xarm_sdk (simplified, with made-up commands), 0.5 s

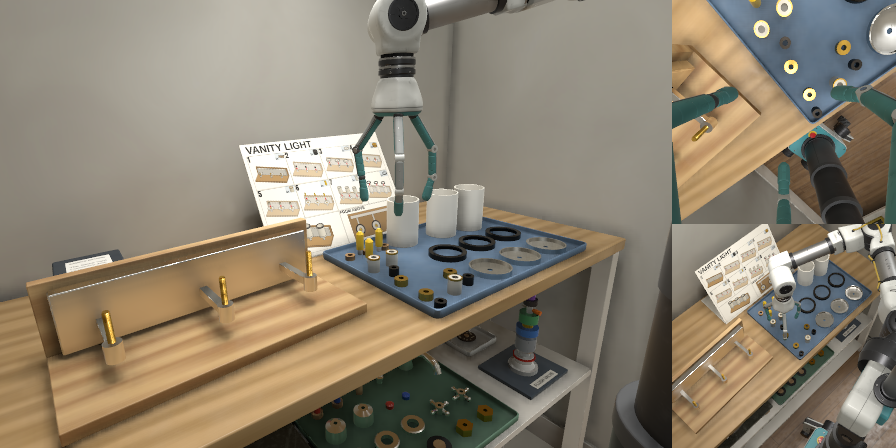R 443 -231 192, -1 0 -100, -99 -15 1, 114, tips 0 -63 200, 56 32 200, -55 32 200. Base. Camera 36 349 369, 66 -69 -30, -73 -68 -3
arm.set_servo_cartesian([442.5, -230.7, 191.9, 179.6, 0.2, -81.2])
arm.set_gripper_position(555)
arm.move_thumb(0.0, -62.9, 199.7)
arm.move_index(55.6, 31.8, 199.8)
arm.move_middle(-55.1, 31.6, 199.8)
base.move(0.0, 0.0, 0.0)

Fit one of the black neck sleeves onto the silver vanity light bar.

arm.set_servo_cartesian([470.7, -268.5, 138.3, 179.7, 0.1, -94.8])
arm.set_gripper_position(355)
arm.move_thumb(0.0, -40.2, 199.8)
arm.move_index(36.4, 21.0, 199.8)
arm.move_middle(-35.8, 20.3, 199.8)
base.move(0.0, 0.1, 0.0)
